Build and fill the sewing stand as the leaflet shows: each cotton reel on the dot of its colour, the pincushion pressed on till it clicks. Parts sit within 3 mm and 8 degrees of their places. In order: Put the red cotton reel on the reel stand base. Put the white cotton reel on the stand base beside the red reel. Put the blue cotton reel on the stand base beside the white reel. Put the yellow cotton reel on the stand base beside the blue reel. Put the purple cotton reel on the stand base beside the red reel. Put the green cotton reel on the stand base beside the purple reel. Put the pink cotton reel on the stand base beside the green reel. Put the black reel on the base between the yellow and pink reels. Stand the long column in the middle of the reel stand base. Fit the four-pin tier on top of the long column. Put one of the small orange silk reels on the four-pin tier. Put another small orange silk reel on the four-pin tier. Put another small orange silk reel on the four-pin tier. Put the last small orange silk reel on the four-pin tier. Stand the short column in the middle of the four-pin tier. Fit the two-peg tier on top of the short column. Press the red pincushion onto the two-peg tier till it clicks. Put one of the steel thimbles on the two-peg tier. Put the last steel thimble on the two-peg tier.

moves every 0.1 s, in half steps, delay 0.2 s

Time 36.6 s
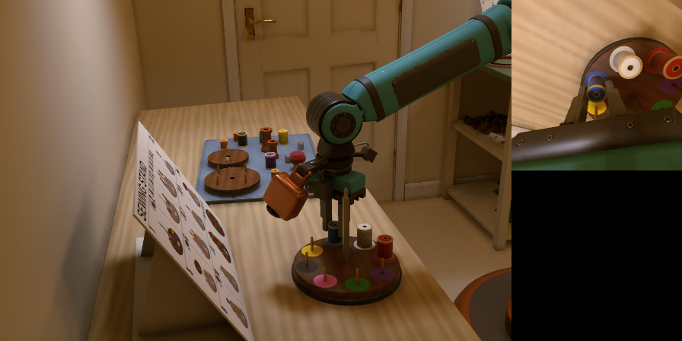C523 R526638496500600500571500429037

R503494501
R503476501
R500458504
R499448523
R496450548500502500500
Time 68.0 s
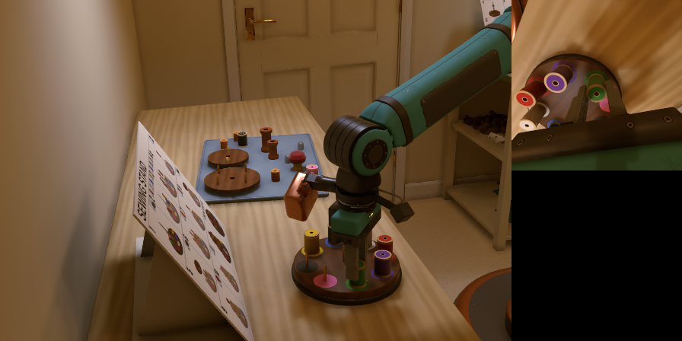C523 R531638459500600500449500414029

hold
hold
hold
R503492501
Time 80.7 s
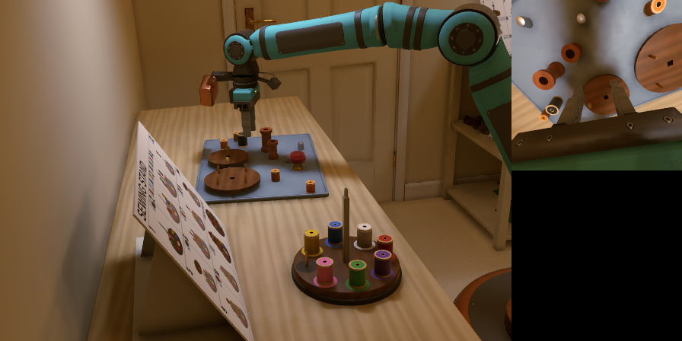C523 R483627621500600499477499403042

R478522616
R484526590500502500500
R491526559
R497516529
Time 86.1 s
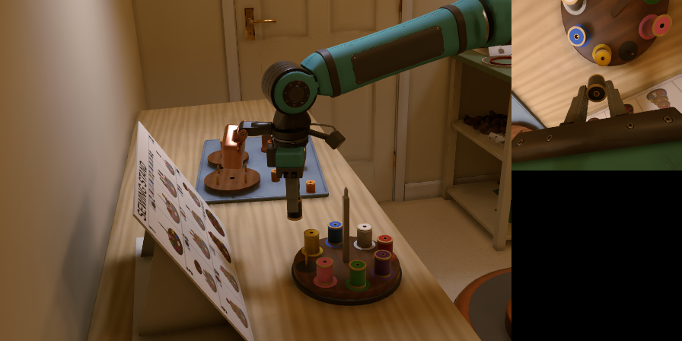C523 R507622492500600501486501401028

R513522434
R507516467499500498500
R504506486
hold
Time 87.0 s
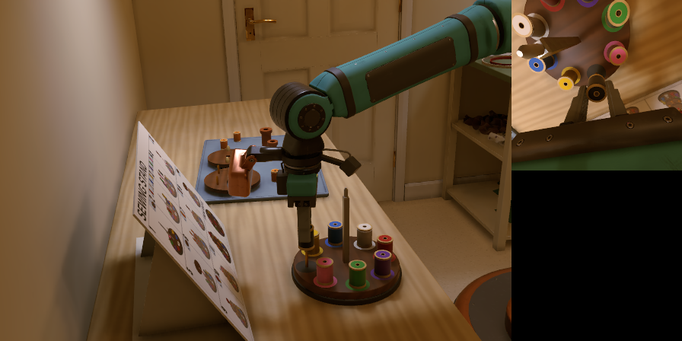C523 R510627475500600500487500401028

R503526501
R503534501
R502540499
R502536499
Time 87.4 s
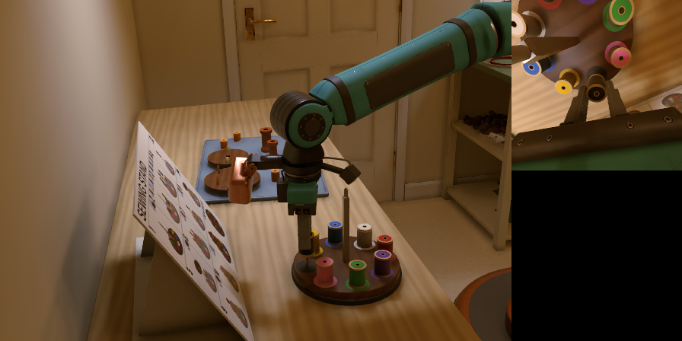C523 R510631475500600500487500401028

R502526499
hold
R503504501
hold
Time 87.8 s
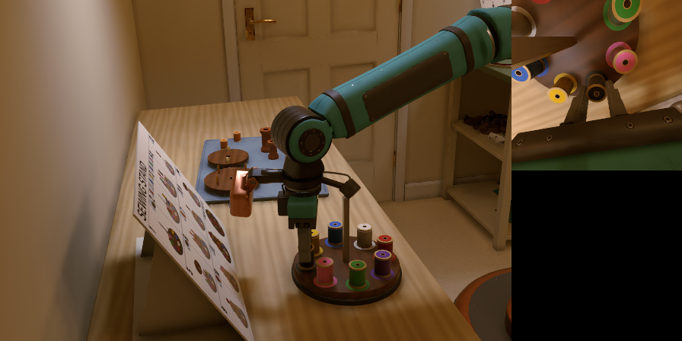C523 R510637475500600500487500401028

hold
R501498502500500500514
hold
hold
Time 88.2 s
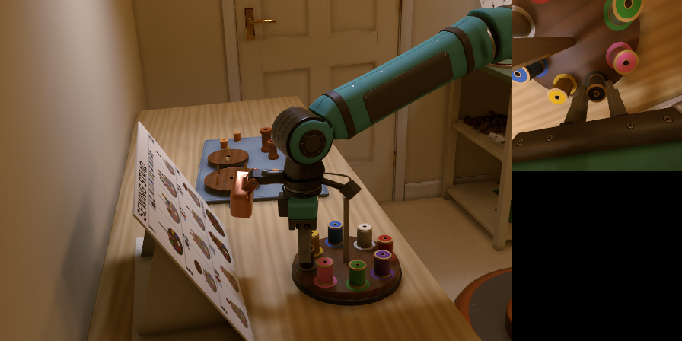C523 R510638475500600500487500401028

R502498499
R502494499
R502476499
R503456505
R501446527500498500500
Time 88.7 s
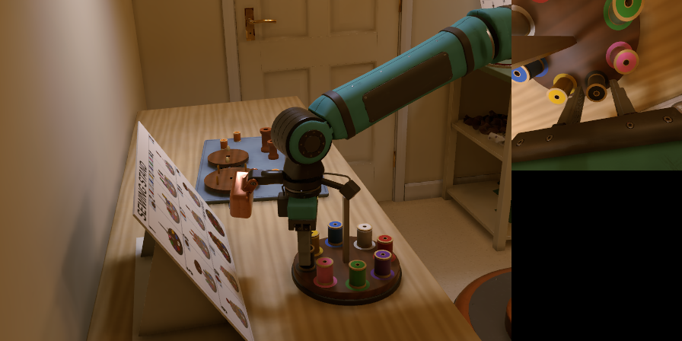C523 R510638475500600500487500401042

R497448554499496498500
R492456588500494496500
R492462613498490492500
R492468629499486489500
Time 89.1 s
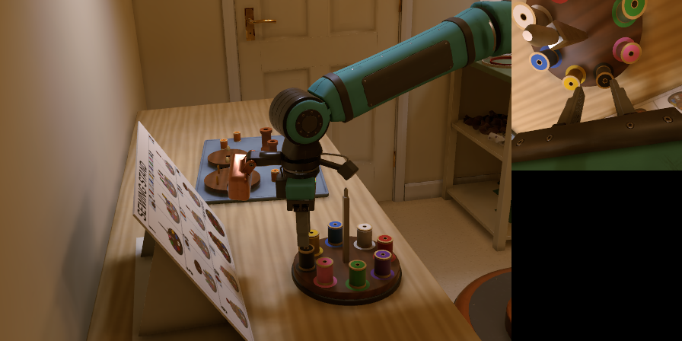C523 R510629481501600500488500401042

R492474634499484489506
R492478634501484488500
R492482634501482488500
R491484636502482487500
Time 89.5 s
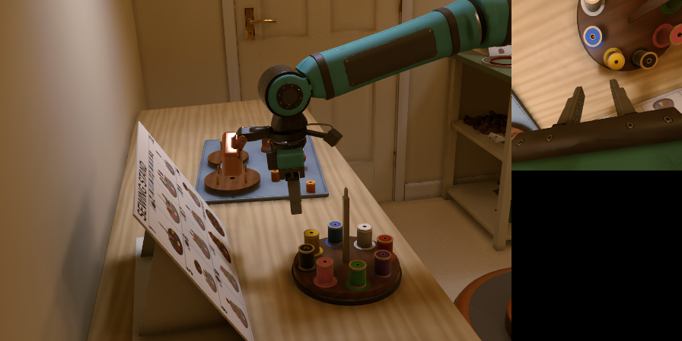C523 R508624502507600499496499400048

R491486636502482487500
R491486636502484487500
R491486636502484487500
R493488635502482487500
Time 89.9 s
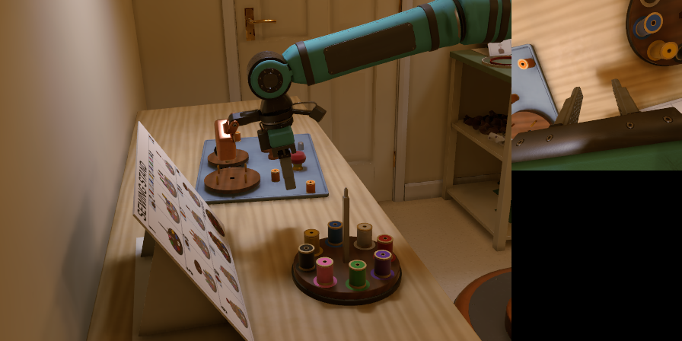C523 R506622526514599500507499400048

R491490636502482487500
R491492636504482486500
R491494636504484486500
R491494636504482486500
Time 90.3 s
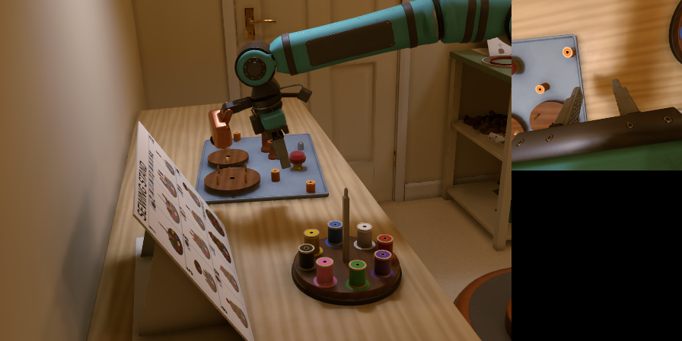C523 R504620550521598503517499401048

R491492636505482488500
R492494638505482488500
R492496638505482488500
R490498639505482488500
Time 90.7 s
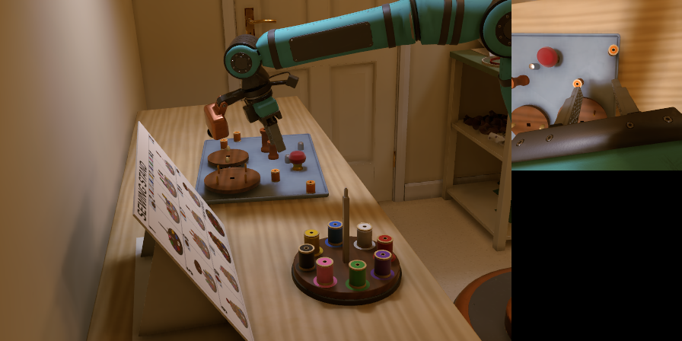C523 R502619574528596507527499404048

R490500639507482487500
R489500637507484487500
R489502637508484489500
R489504637508482489500
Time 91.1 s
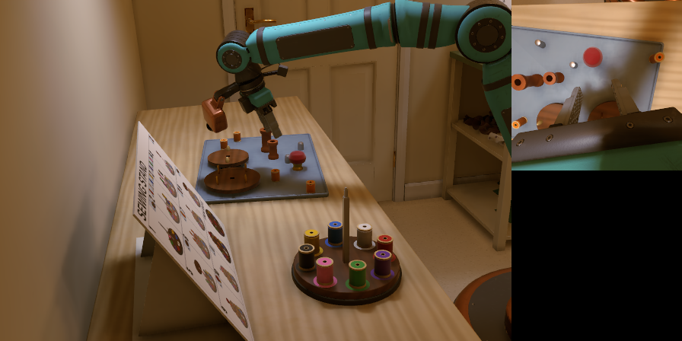C523 R500619598534593513537499407048

R489508637508482489500
R490514634506484490500
R490520626505488493500
R493524599504492495500
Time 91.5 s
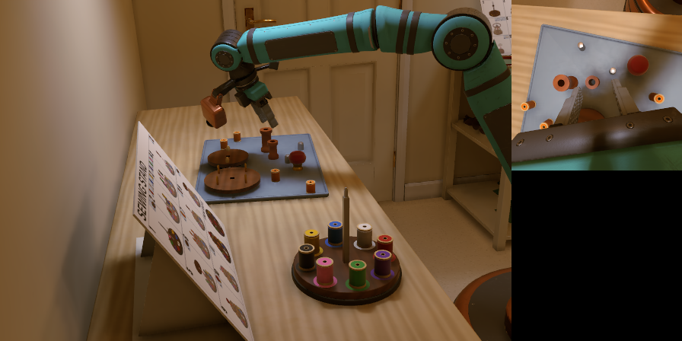C523 R497620622539590519546499411048

R494526566
R499518532
R499508512
hold
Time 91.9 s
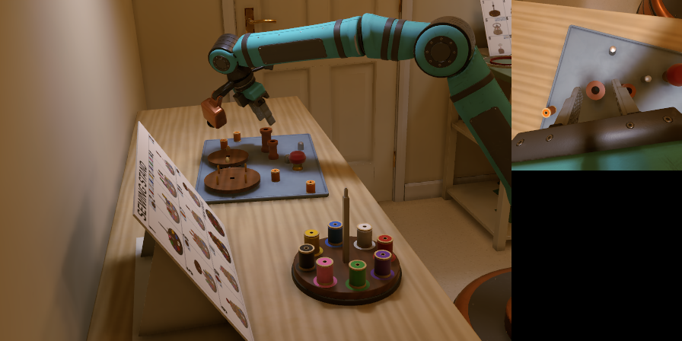C523 R496625638541589522549499413048

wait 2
R502500499
R502510499
R502520499
R502530499
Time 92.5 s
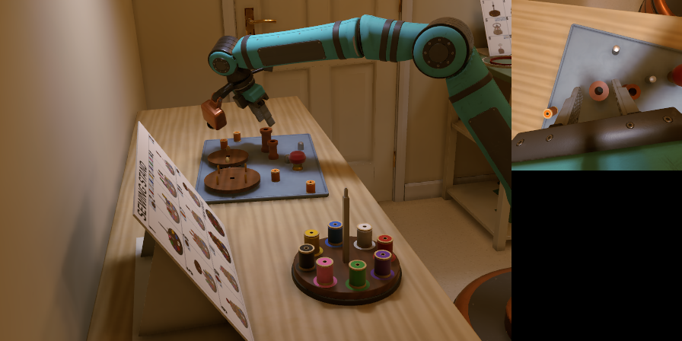C523 R496626639541588523550500413048

R502532499
R504528498
R504518498
R504510498
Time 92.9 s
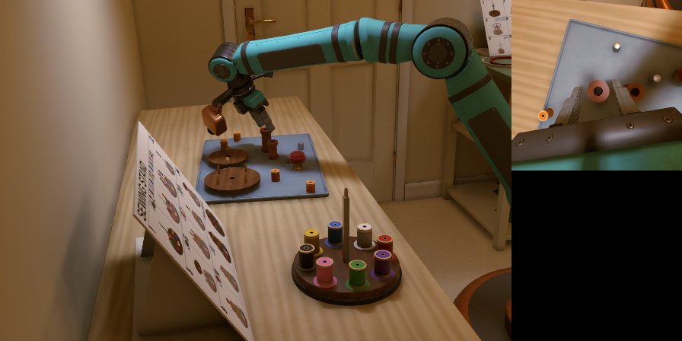C523 R496631639541588523550500413048

R502504499500500500479
hold
hold
hold
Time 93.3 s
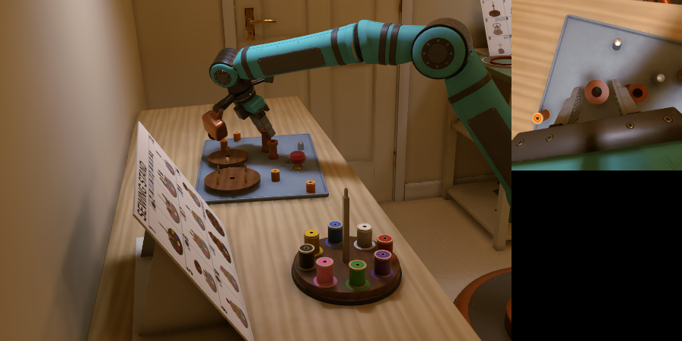C523 R496634639541588523550500413048

R504492498
R504472498
R504446491500498500490
R507416474500496500500
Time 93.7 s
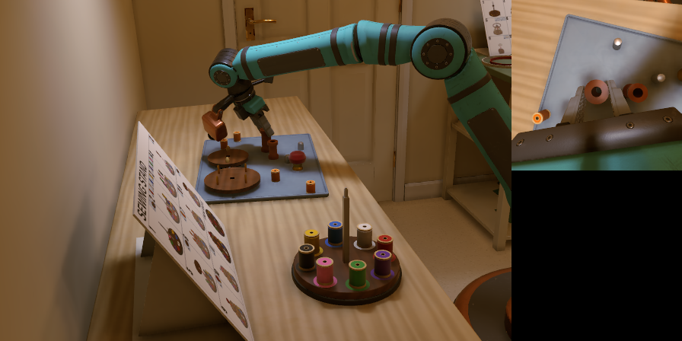C523 R496634639541588523550500413035

R512400450500494500500
R518398427500490500500
R522408409500488500500
R524422397500486500500
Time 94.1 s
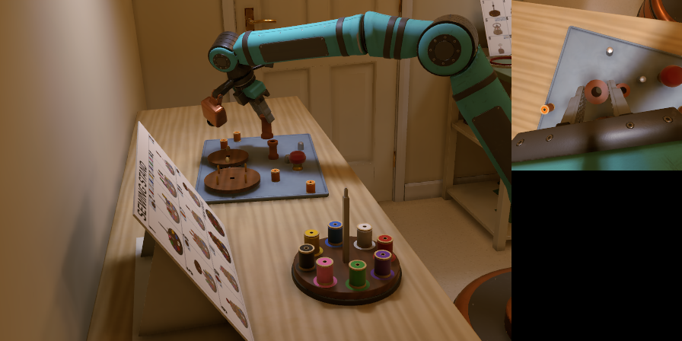C523 R497620634540588524552500415035

R525434389500486500500
R527442384500486500500
R528448381500486500500
R528454379500484500500
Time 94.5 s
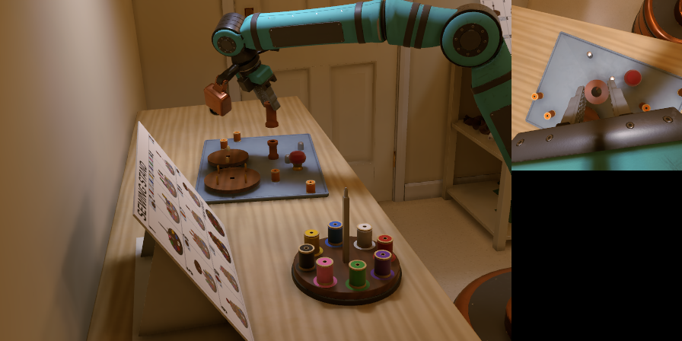C523 R500607616538588528559500419035

R528458379500484500500
R527462377498486501500
R527464377498486501500
R528468374498486501500
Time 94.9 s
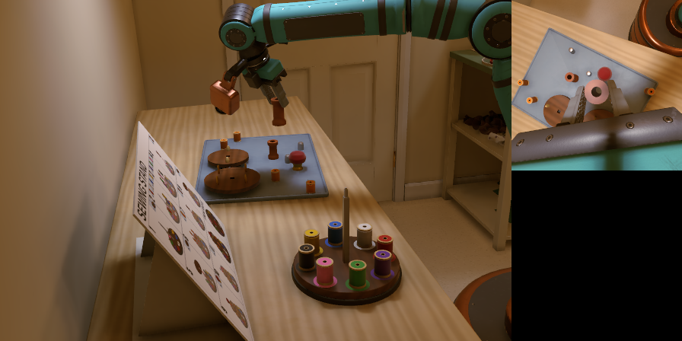C523 R505599595535588532567501426035

R528472374500486500500
R528472374500486500500
R528476374499486498500
R528476374497484499500
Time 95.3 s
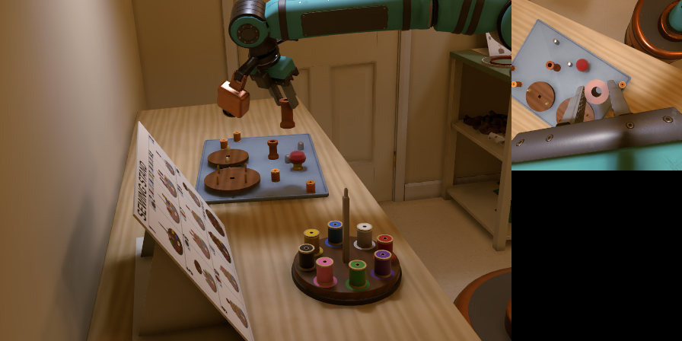C523 R509594573532588535573501432035

R530480373498484501500
R530480373498486501500
R530482373498486501500
R527484372500486500500
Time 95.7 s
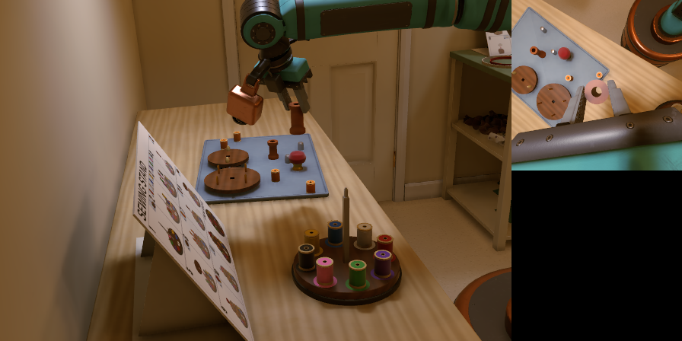C523 R514591551529588538579500439035

R529486371500486500500
R529488371499486498500
R529488371497486499500
R527490372497484499500
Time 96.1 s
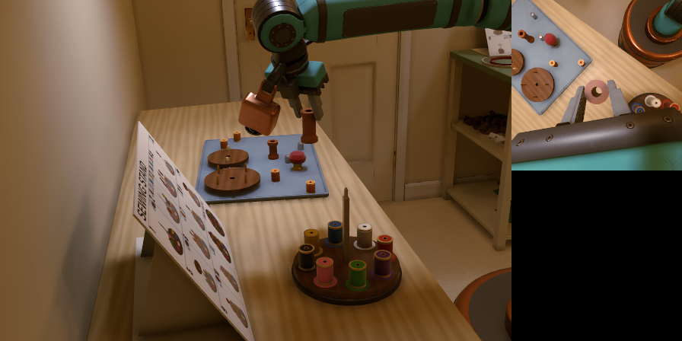C523 R519588529525588541584501446035

R526490371498484501500
R526494371500486500500
R529496371500486500500
R528500374500488500500
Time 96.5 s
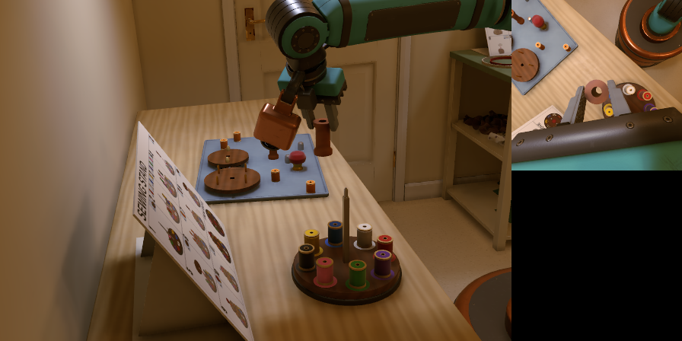C523 R523587507521588542589500455035

R528504381498492501500
R521508403497496499500
R515512431
R508508464
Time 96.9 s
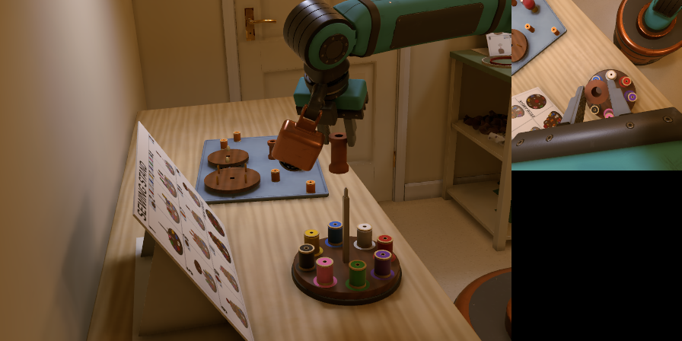C523 R528587485518588544592501461035

hold
hold
hold
R501500502
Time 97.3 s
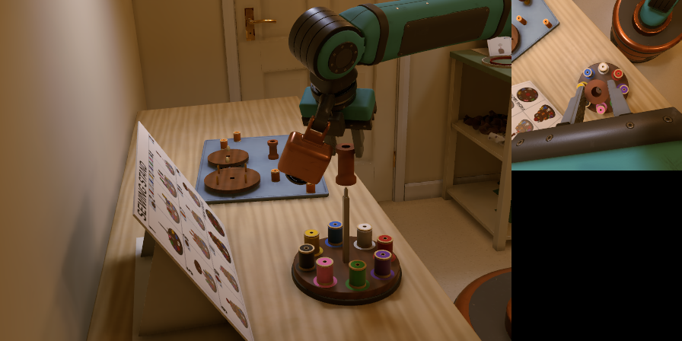C523 R529589478519588543592500461035

R501508502
R501518502
R500524500
R500526500
R502526499
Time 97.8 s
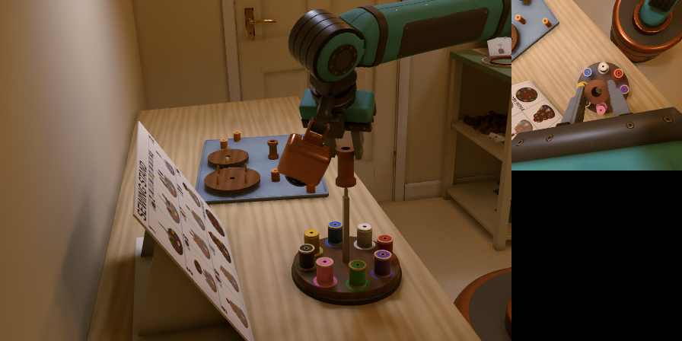C523 R529590479518588543592500461035

R503528501
R503532501
R503542501
R501558502
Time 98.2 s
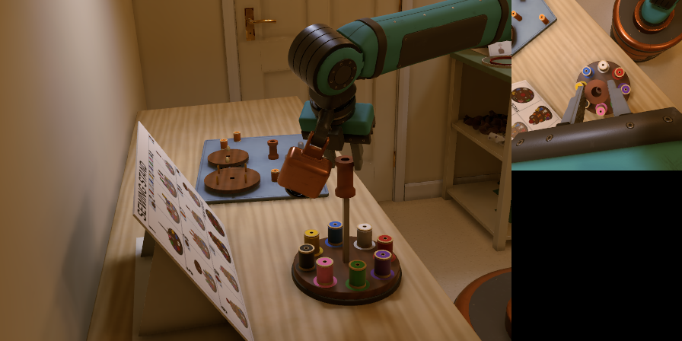C523 R529595478519588543592500461035

R501574502
R501582502
R503586501501500502500
R503586501
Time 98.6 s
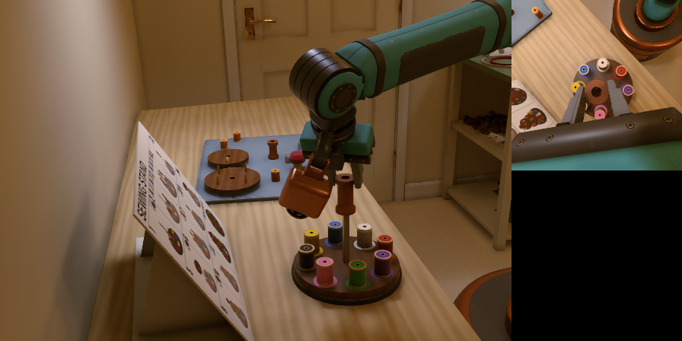C523 R529605479519588543592499461035

R501582502
R500570500
R500558500
R501542502
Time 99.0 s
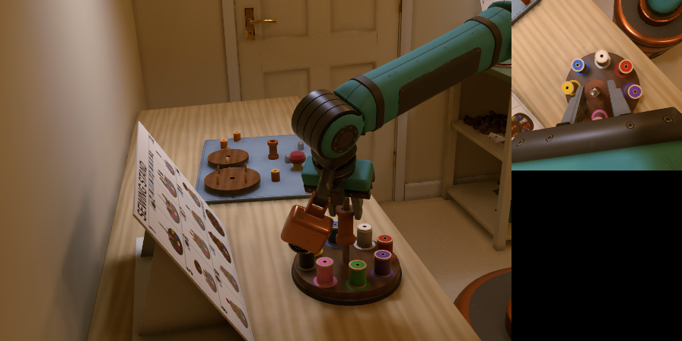C523 R529620479518588544592500461035

R501528502
hold
hold
hold
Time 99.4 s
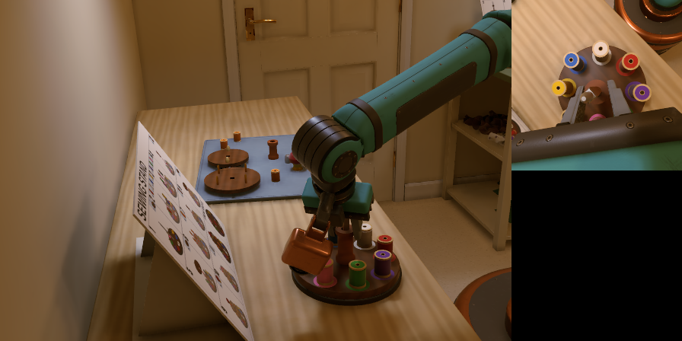C523 R529629478518588543592500461035

R501498502500500500513
hold
hold
hold
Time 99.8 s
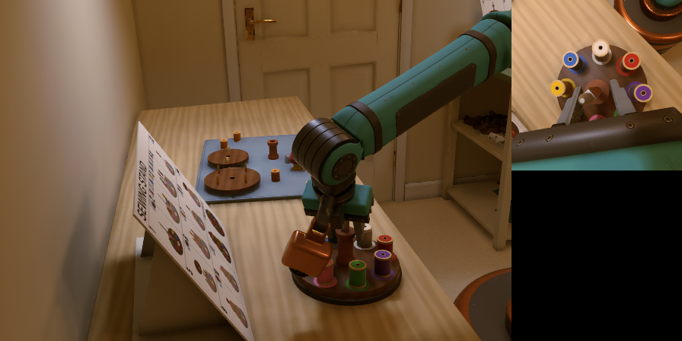C523 R529630479519588543592500461048

R502492499
R502474499
R503450501
R504428507
R503420519498500501500
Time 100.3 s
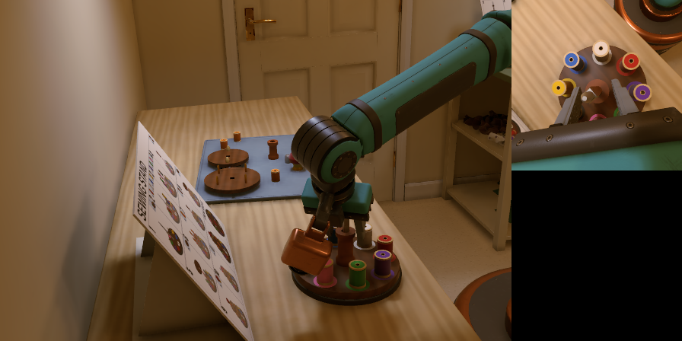C523 R529628478518588543592500461048

R504428550496502502500
R504442584493506504500
R501460613491508505500
R495476623488510507540
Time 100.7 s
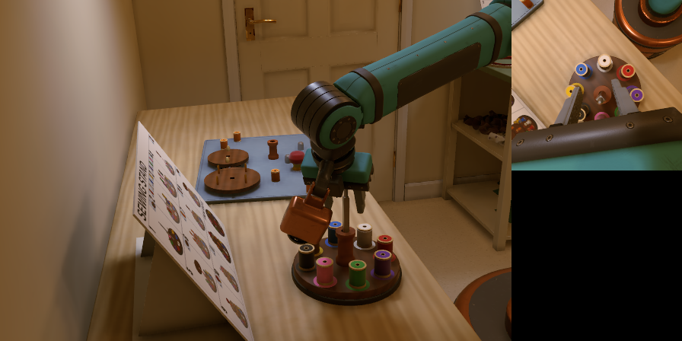C523 R529616483518589542592500461048

R487488625488512507540
R481494626486512508540
R474500625487512509540
R468502623487510509522
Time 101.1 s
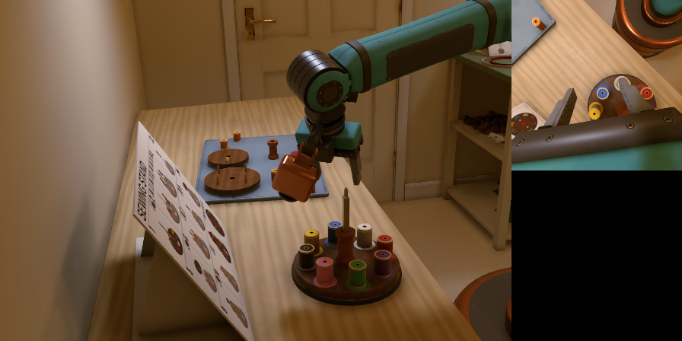C523 R528612504518592534589500455080

R460508621489510508500
R455510619489512508500
R447512617489512508500
R443514614488512511500
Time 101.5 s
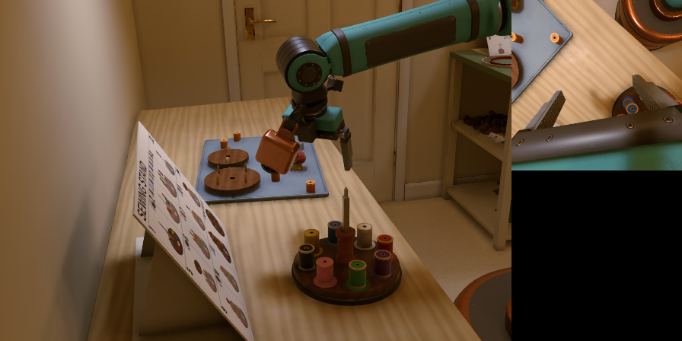C523 R522613526515596525586500449110

R437518611490510510500
R432520606490512510500
R425522601490510510500
R421524599488512511500
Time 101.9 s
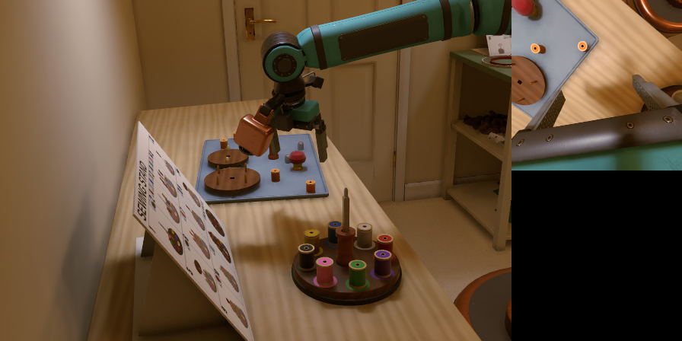C523 R511615546511598517582500443110

R416524594490510510500
R412526590490512510500
R406530584490512512500
R404534578490512512500
